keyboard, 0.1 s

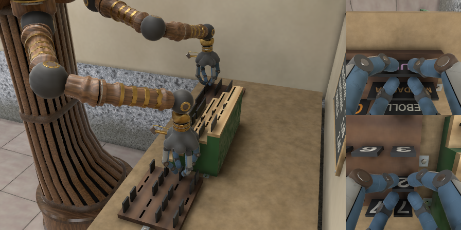R 20 820 996, 0 100 0, 91 0 40, 28, tips 0 -23 179, 23 0 179, 0 24 179, -24 0 178. L 187 819 1752, 6 100 -3, -40 5 91, 28, tips 0 24 179, 24 0 179, 0 -24 179, -24 0 179. Base. Camera 880, -1 51 86, 100 1 0

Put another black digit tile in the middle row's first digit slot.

R> f1 x11 ring 5 0 0
